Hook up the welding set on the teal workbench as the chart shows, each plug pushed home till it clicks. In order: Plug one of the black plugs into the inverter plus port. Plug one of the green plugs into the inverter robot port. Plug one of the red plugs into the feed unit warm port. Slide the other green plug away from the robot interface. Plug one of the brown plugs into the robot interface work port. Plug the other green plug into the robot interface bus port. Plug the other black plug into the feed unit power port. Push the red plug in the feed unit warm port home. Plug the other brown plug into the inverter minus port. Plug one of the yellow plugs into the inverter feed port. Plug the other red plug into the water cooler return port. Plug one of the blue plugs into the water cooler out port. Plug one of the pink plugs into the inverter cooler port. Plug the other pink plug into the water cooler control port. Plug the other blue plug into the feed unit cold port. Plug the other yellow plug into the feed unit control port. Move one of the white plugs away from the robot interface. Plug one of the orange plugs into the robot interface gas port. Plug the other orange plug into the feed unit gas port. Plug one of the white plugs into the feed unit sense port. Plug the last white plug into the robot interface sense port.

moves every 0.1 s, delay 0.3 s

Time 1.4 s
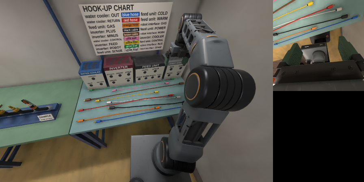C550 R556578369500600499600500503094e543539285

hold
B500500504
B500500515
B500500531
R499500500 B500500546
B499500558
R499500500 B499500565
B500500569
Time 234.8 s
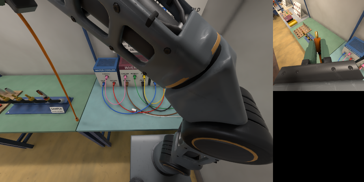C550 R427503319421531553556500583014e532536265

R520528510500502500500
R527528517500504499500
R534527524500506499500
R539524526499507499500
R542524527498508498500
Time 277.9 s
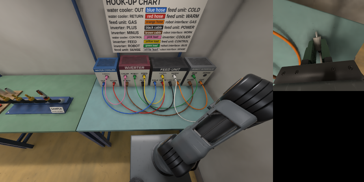C550 R640655327534592518546500411016e574547285

R501464522500487500500
R502464529500484500500
R502467531500483500500
R502472532500482500500
R502479531500482500500
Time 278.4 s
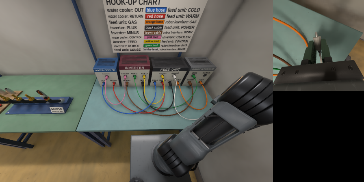C550 R640640333532592522557500418016e569544282

R502484530501482499500
R501487530501482500500
R501490529500482500500
R501492529500482500500
R501494528500483500500
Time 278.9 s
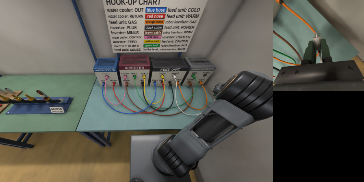C550 R641628350523592532581500441016e569545285

R501496528500483500500
R501498528501482500500
R500500528501482500500
R500500527500482499500
R501501527500484499500
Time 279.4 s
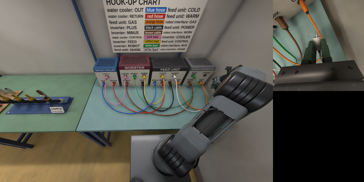C550 R642624366511592537596500472016e575551293

R501503525500488500500
R500504522500493500500
R499503513501497500500
R500501503501499500500
hold
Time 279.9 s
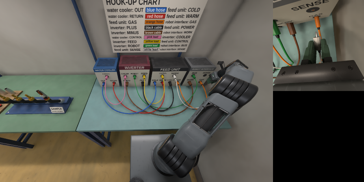C550 R642625380500592539600500500016e582561302

R500500500
R500499501
R501498506
R502498512
R502499514
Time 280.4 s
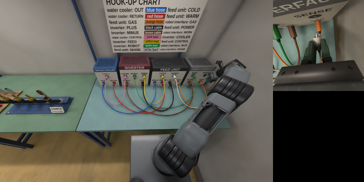C550 R642626383499592540600500502016e583564304

R503499513
R502500510
R500502508
R499502506
R500501507
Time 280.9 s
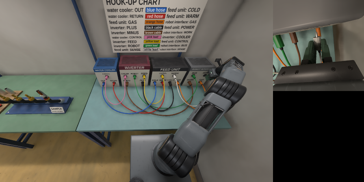C550 R643625389499592539600500502016e584569308

R501500508
R501500511
R501500513
R501500516
R501500512
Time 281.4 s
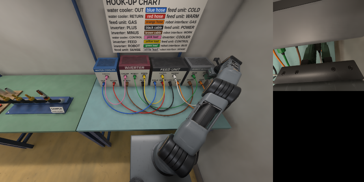C550 R643626392499592539600500503016e586573311

R501500513
hold
hold
R500500505
R500501499504500499515
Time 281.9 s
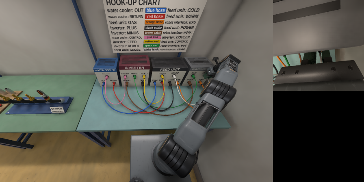C550 R643625394498593537600501503016e587577314

R500500498503500499514
R500500499
R501500499
hold
R501499499
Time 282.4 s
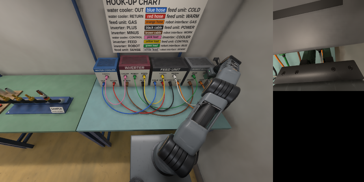C550 R643626393499592539600500502024e585573311

R500497499
R500488496
R499479490499500500510
R496477474497500500500
R494481459494500500500
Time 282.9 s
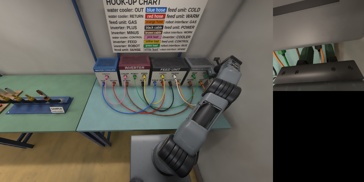C550 R643625392499592540600500502030e585573311

R493485450493500500500
R493489447492500500500
R492493447492500500500
R492496449491500500500
R492500457491500500500
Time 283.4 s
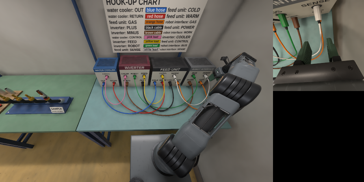C550 R640614373500595532600500502040e580559301

R492502470492500500500
R495503484
hold
R500500500499500501500
hold
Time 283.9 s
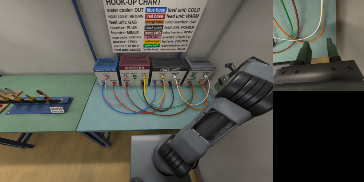C550 R636613351500598519600499502040e572548289

R500500500
hold
hold
hold
hold
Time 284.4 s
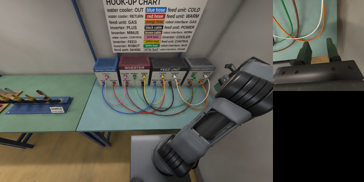C550 R636613351499598518600500502040e572547288

hold
hold
hold
hold
hold
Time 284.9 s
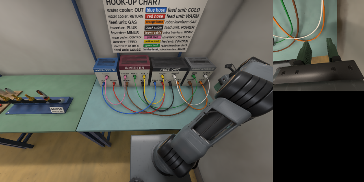C550 R636613351499598518600500502040e572547288

done
